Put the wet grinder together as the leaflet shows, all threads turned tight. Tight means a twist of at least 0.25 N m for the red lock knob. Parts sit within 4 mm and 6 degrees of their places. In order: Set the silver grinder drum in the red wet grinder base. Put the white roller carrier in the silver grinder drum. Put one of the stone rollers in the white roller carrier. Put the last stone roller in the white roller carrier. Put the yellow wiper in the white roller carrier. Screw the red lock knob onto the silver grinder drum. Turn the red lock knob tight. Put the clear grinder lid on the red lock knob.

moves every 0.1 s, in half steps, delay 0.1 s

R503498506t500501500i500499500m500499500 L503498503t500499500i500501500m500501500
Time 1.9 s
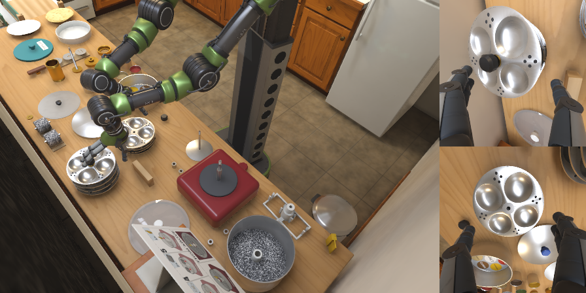C552 R422731460500600500414500449126t500425646i512574647m488574647e452651521 L412730409459588476575548545126t500575645i512426647m488426647e496667459

R494500509497506500500t500509500i500491500m500491500 L504496504501494501500t500491500i500509500m500509500
R482504513494516500500t500512500i500488500m500488500 L507492507507484504500t500488500i500512500m500512500
R458504523489538503500t500511500i500489500m500489500 L516486512517464508500t500489500i500511500m500511500
R431498534483562506500t500510499i500490499m500490499 L527476521527440512500t500489500i500511500m500511500
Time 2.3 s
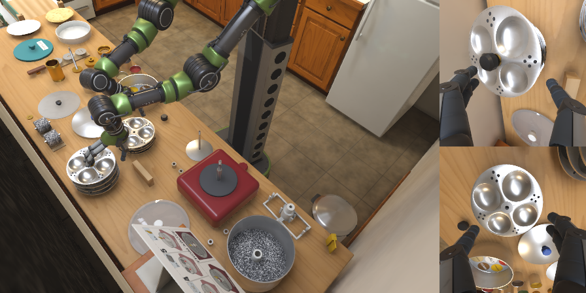C552 R420731460500600499412499453111t500435646i512563647m488563647e451652522 L412729409459588475573548550112t500565646i512436647m488436647e496667459

R413484544476588510500t500511500i500489500m500489500 L540466531538416515500t500489500i500511500m500511500
R404462544473608513500t500511500i500489500m500489500 L549456536547398518500t500489500i500511500m500511500
R409444542470622510500t500512500i500488500m500488500 L559450540553388518500t500489500i500511500m500511500
R417428537466626506500t500511500i500489500m500489500 L566444544554382519500t500489500i500511500m500511500
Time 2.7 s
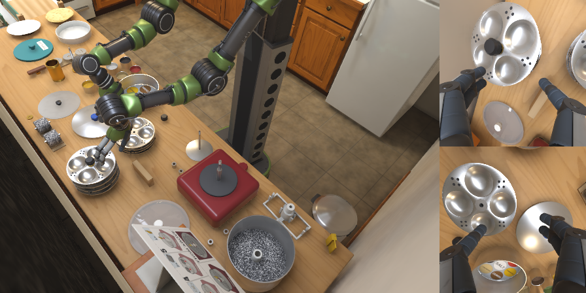C552 R406729465491599489400491499086t500448646i512551647m488551647e450664535 L418724413463589475538539584087t500552646i512449647m488449647e503672460

R430424535462624499500t500511500i500489500m500489500 L567442543551384516500t500489500i500511500m500511500
R438422532460616495500t500511500i500488500m500488500 L566444541550390515500t500489500i500511500m500511500
R451434528463596492500t500512500i500488500m500488500 L556452535543410511500t500489500i500512500m500512500
R465448522472570492500t500512500i500488500m500488500 L541462526533432509500t500488500i500512500m500512500
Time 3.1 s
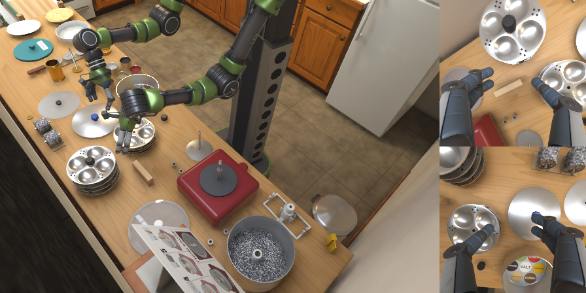C552 R394717470480596480422497562059t500461646i512537647m488537647e454675549 L428716419469593479477514596060t500539646i512462647m488462647e515681465

R478468514480544495500t500512500i500488500m500488500 L526476517520456505500t500488500i500512500m500512500
R490482507t500506499i500495499m500495499 Lt500495499i500504499m500504499
Rt500517495i500487497m500487497 L506494506t500483495i500513497m500513497
Rt500506498i500496499m500496499 Lt500495499i500504499m500504499
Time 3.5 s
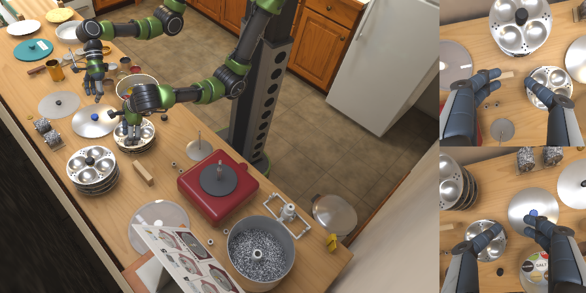C552 R390712472477594475439507579035t500474645i512526646m488526646e457678555 L432712422471594482454503589038t500528645i512473646m488473646e521684468

R501498501500502500500t500515495i500488497m500488497 Lt500485495i500512497m500512497
Rt500495502i500502501m500502501 Lt500504502i500498501m500498501
hold
Ri500506502m500506502 Li500495502m500495502
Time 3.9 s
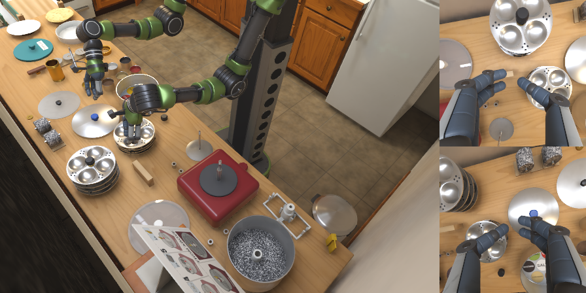C552 R390712472477594475440507580019t500482643i512519645m488519645e457679555 L432712422471594482453502588021t500518643i512480645m488480645e521684468

Li500498501m500498501
Rt500498501
R501498504 L503498503
R503498506
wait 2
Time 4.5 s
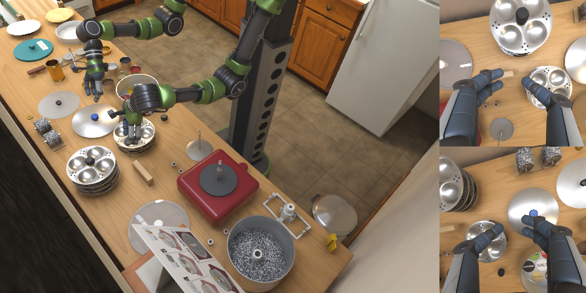C552 R390712472477594475440507580030t500476646i512523646m488523646e457679555 L432712422471594482453502588030t500524645i512477647m488477647e521684468

hold
L501498501
B499504500
B496515500
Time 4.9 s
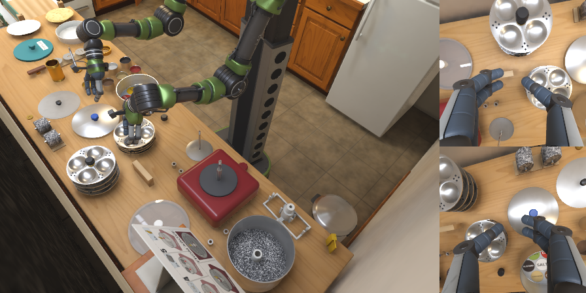C552 R390712472477594475440507580030t500476646i512523646m488523646e457679556 L432712422471594482453502588030t500524645i512477647m488477647e521684468

L503498500501500501500 B492530500
B489542500
B488550501
B487553501
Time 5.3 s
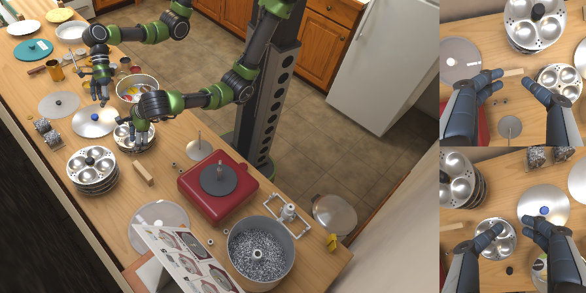C552 R400712463477594474440507580030t500476646i512523646m488523646e466679547 L442712413471594482453502588030t500524645i512477647m488477647e530684460

B487551500
B489544500
B492533500
B495518500
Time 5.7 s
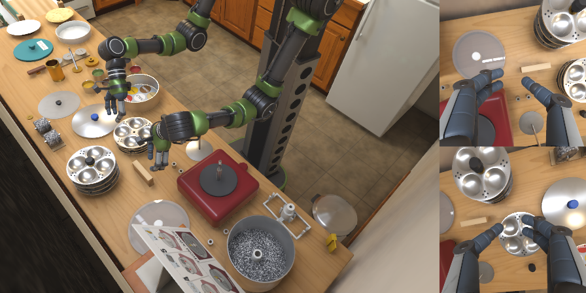C552 R417712445477594475440506580030t500476646i512523646m488523646e481679531 L459712395470594483453501588030t500524645i512477647m488477647e546684444

B499505502
B502498510
B503497520
B504498531
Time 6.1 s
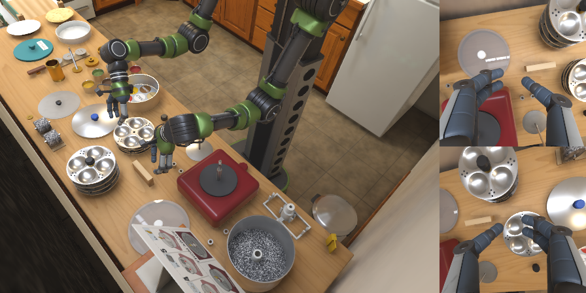C552 R418712443478594474439507579030t500476646i512523646m488523646e484679527 L461712393471594482451502587030t500524645i512477647m488477647e549684441

B505498542
B506498552
R506498497 B507498560
B509497566
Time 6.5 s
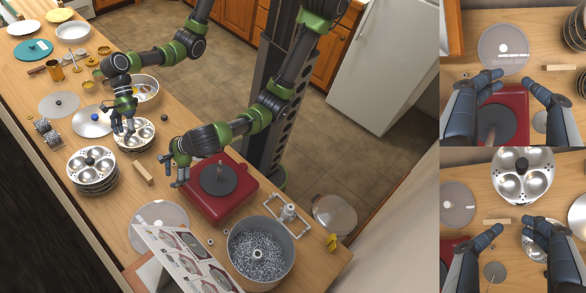C552 R429712422481594472428507570030t500476646i512523646m488523646e482679517 L478712379474594478440502580030t500524645i512477647m488477647e557684439

B509496572
B509496576
B510496578
B510496578
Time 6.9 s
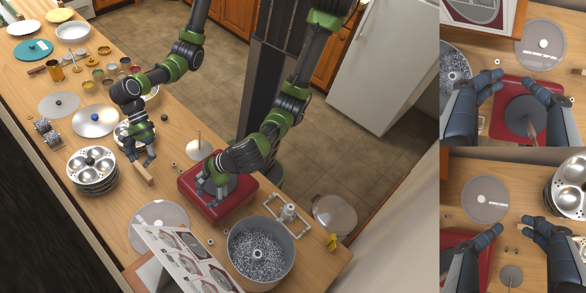C552 R450712394488594468415507552030t500476646i512523646m488523646e481679498 L507712362479594473424502565030t500524645i512477647m488477647e571684438

B510496577
B509496574
B509496570
B508497563
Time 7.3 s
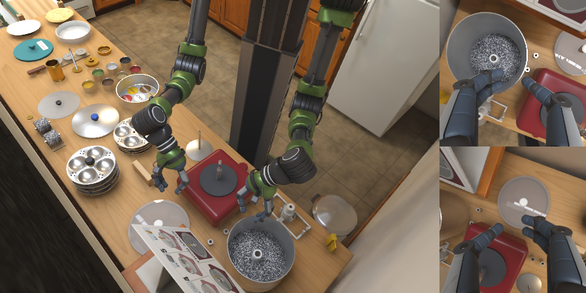C552 R478712369495594466405507531030t500476646i512523646m488523646e484679478 L541712352486594469411501546030t500524645i512477647m488477647e586684440

B507497556
L500498503 B506498547
B505498537
B503499526
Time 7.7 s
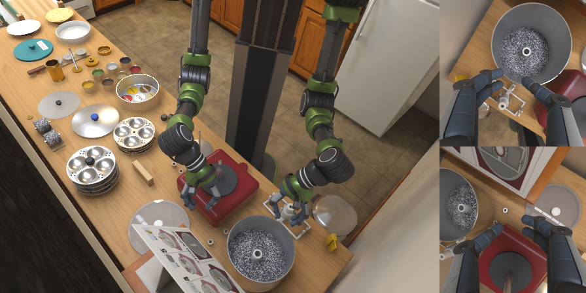C552 R500712356501594466401507516030t500476646i512523646m488523646e490679464 L566712349491594467405501531030t500524645i512477647m488477647e596684444

B502499515
hold
hold
hold
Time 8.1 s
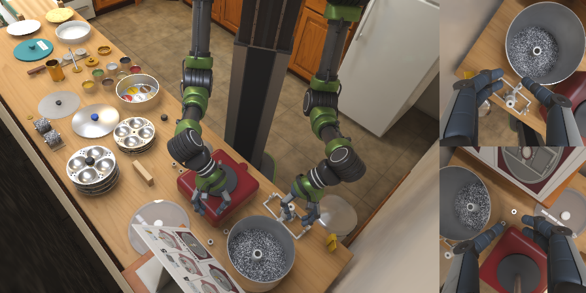C552 R506712354502594466401507512030t500476646i512523646m488523646e492679460 L572712349492594467404501527030t500524645i512477647m488477647e600684446

hold
hold
R508502494499500501500 L501502493497498500500
R520504483494500503500 L501506479496494501500
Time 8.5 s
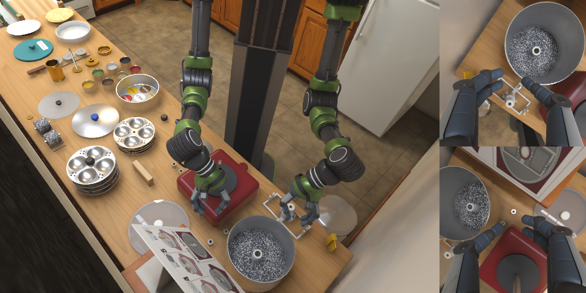C552 R506712354502594466401507512030t500476646i512523646m488523646e492679460 L571712349492594467404502527030t500524645i512477647m488477647e599684446

R538512461489498506500 L501514456490488504500
R556518443486498509500 L503522433485484504500
R567530428482498510500 L503532419482482505500
R565536424480500512500 L503538417480480506500
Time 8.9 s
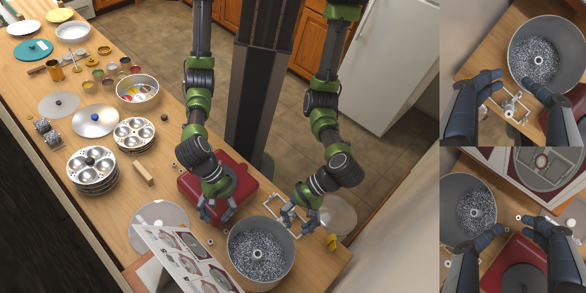C552 R512714347499592461401504511030t500476646i512523646m488523646e494677457 L571714342493592461402501521030t500524645i512477647m488477647e599683444

R550538437483502509500 L500536434483484506500
R530532457486502506500 L501532456487488504500
R515520479492502503500
L498508493
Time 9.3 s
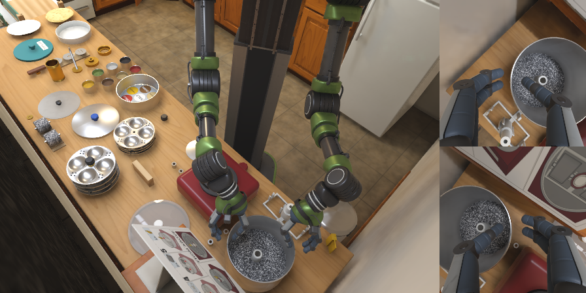C552 R519720337495589454401500512030t500476646i512523646m488523646e498674452 L572720331494588454401500513030t500524645i512477647m488477647e599682441

hold
hold
hold
hold
R501510501 L500508503
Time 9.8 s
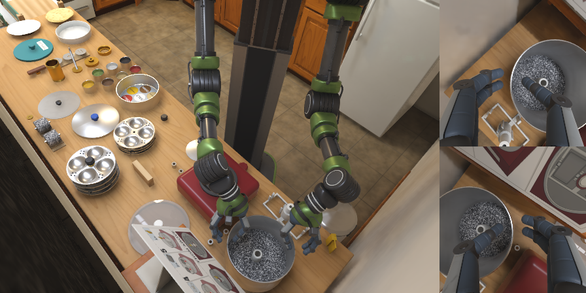C552 R520721336494588453401500512030t500476646i512523646m488523646e499673451 L572721330494588453401500512030t500524645i512477647m488477647e599682441

R501522501 L501522504
R503542503 L503542506500498500500
R503558503 L503558506
R503562503 L501562504
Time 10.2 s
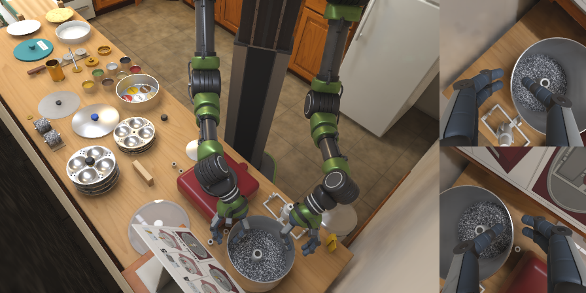C552 R520724336494588453401500512030t500476646i512523646m488523646e499673451 L572724330494588453401500512030t500524645i512477647m488477647e599682441

R500558503 L501558504
R500546503 L500546503
R499534504 L500534503
R499520504 L500520503
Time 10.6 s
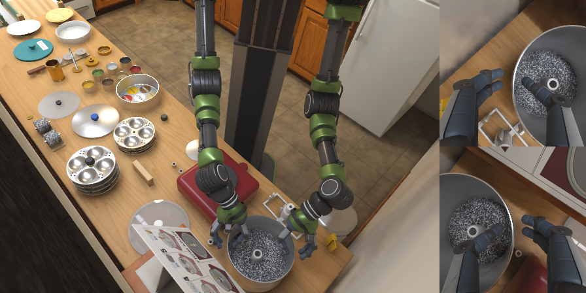C552 R520734336494588453401500512030t500476646i512523646m488523646e499672450 L572734330494588453401500511030t500524645i512477647m488477647e599682442

hold
hold
hold
hold
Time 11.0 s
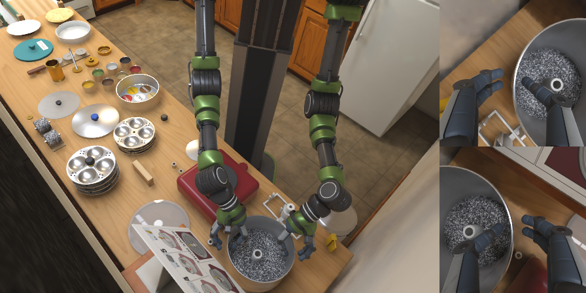C552 R520736336494588453401500512030t500476646i512523646m488523646e499672450 L573736330494588453401500511030t500524645i512477647m488477647e599682441

Rt500505500i500496500m500496500 Lt500496500i500504500m500504500
Ri500495500m500495500 Li500505500m500505500
Rt500505500 Lt500495500i500505500m500505500
Rt500505500i500495500m500495500 Lt500495500i500505500m500505500
Rt500505500i500495500m500495500 Lt500496500i500505500m500505500
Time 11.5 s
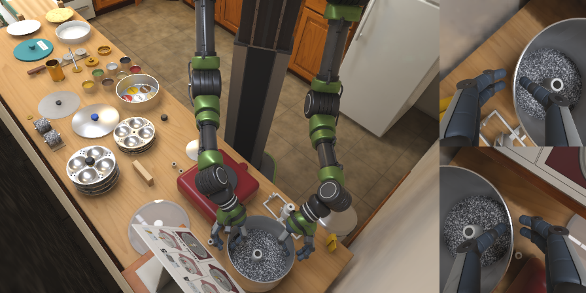C552 R520736336494588453401500512021t500481646i512519646m488519646e499672450 L573736330494588453401500511021t500519645i512481647m488481647e599682441

Rt500505500i500495500m500495500 Lt500495500i500505500m500505500
Rt500505500i500495500m500495500 Lt500495500i500505500m500505500
Rt500505500i500495500m500495500 Lt500495500i500505500m500505500
Rt500505500i500495500m500495500 Lt500495500i500505500m500505500
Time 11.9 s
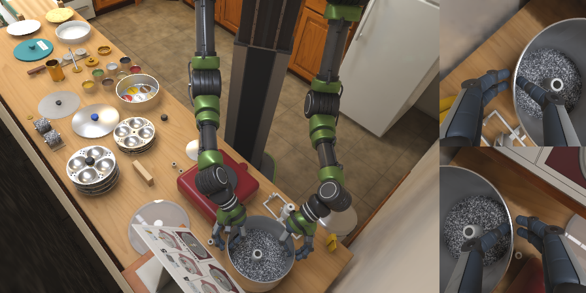C552 R520736336494588453401500512009t500487646i512513647m488513647e499672450 L573736330494588453401500511009t500513645i512487647m488487647e599682441

Rt500505500i500495500m500495500 Lt500495500i500505500m500505500
Rt500505500i500495500m500495500 Lt500500501i500505500m500505500
Rt500500499i500495500m500495500 Lt500501500i500505500m500505500
Rt500508497i500496498m500495498 Lt500492496i500505497m500505497
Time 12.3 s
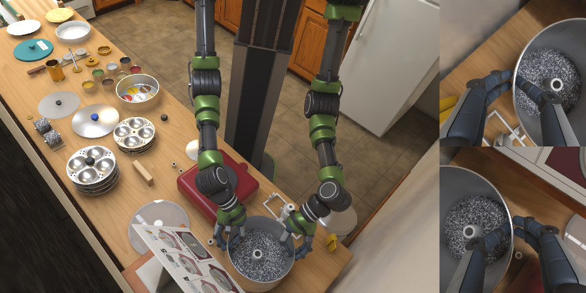C552 R520736336494588453401500512001t500490646i512508647m488508647e499672450 L572736330494588453401500511001t500511646i512493647m488493647e599682441

Rt500520489i500487493m500486492 Lt500479489i500513493m500513493
Rt500530480i500479487m500478486 Lt500469480i500521487m500521487
Rt500532478i500477486m500475485 Lt500469480i500522487m500523487
Lm500523487
R500488503t500530480 L500488503
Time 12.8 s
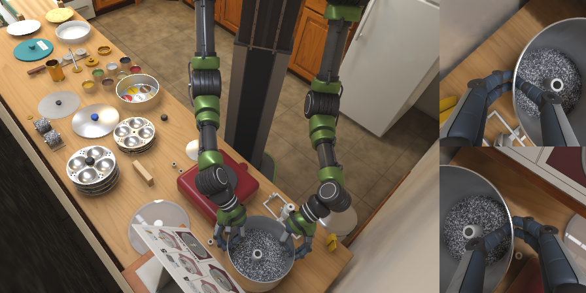C552 R520737336494588453401500512000t500493644i512506646m488507646e499672450 L572737330494588453401500511000t500508644i512495645m488494645e599682441

R500476503 L503478503
R503458500 L504460501499500499500
R503436500497500500500 L506438500
R501410504 L503410503
R497386514 L499390510
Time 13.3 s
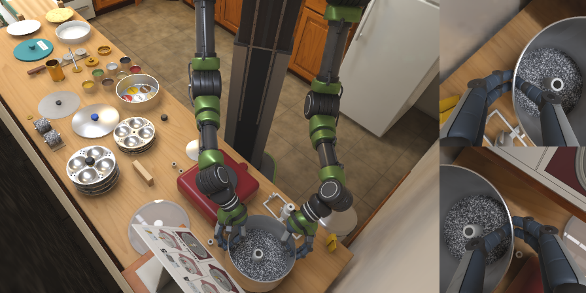C552 R521733336494588453401500512000t500493644i512506646m488507646e500673451 L573733330495588453401500511000t500508644i512495645m488494646e599682442

R489372528497502500500 L490372524500502500500
R479368544500504500500 L481366537500504500500
R473374560500506500500 L472370551500506500500
R466378570500506500500 L467376560500506500500
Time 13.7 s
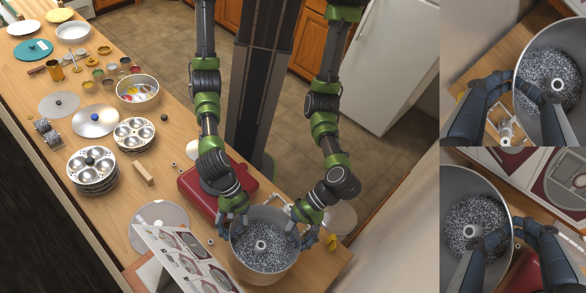C552 R520716338494588452401500512000t500493644i512506646m488507646e499675454 L572717332494588453401500512000t500508644i512495645m488494646e599683442

R463382578500506500500 L463382567500506500500
R460386584500508500500 L460384570499508501500
R457390587500508500500 L457388573499508501500
R457394590500508500500 L457392576499508501500
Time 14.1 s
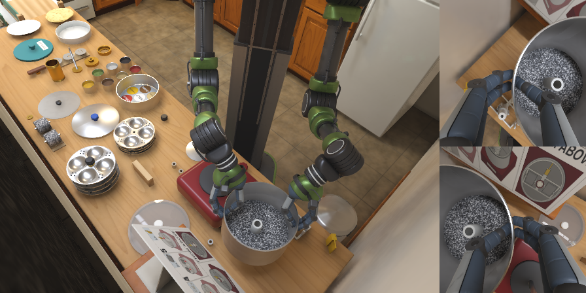C552 R515699349492588453401500516000t500493644i512506646m488507646e497679460 L567699341493588453401500516000t500508644i512495645m488494646e598683444

R456398594500508500500 L454398578500508500500
R453404597500508500500 L452404584500508500500
R449414604500508500500 L449414590500508500500
R448426611500510500500 L446424596500508500500
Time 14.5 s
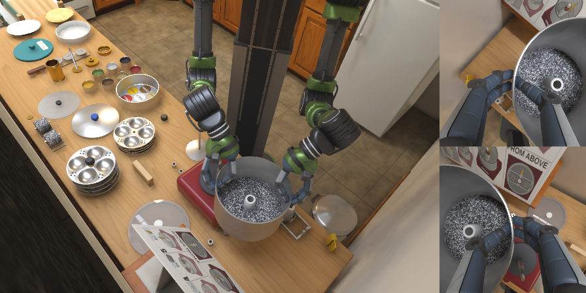C552 R509684363490588453402500520000t500493644i512506646m488507646e495682465 L560684352491588453402500520000t500508644i512495645m488494646e595684446

R445444617500510500500 L442442603500508500500
R442460622500510500500 L441460607500508500500
R441480624500508500500 L438480610500508500500
R441494624500508500500 L439494611500510500500
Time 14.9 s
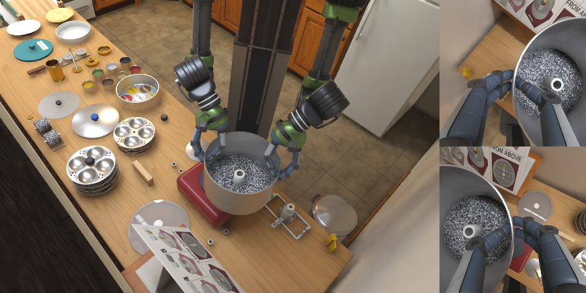C552 R500675379488588453403500525000t500493644i512506646m488507646e493685473 L551675367489588454403500524000t500508644i512495645m488494646e592685449

R447504615500508500500 L443502601
R455510601 L453508588499508501500
R467508577500506500500 L464508568
R478506554 L477506547
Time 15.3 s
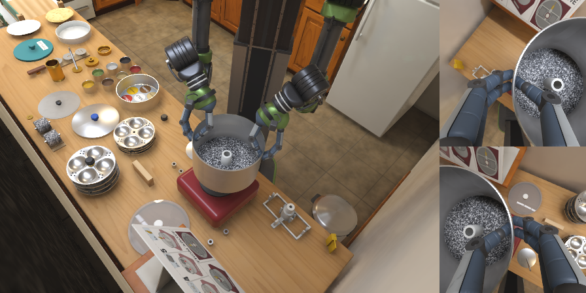C552 R492675397487588454404500528000t500493644i512506646m488507646e491689487 L542676383487588454404501528000t500508644i512495645m488494646e591688459

R486502531 L488500527
R495498517 L496498516
hold
hold
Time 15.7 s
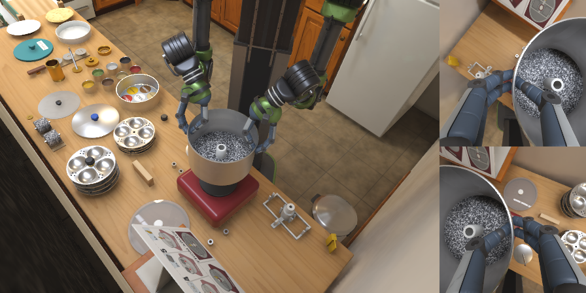C552 R488677403486588454405500530000t500493644i512506646m488507646e492691493 L538677388486588454404500529000t500508644i512495645m488494646e592689463

hold
R500500506501500501500 L501500504501502499500
R500508506503500500500 L501506504
R500518506 L501516504
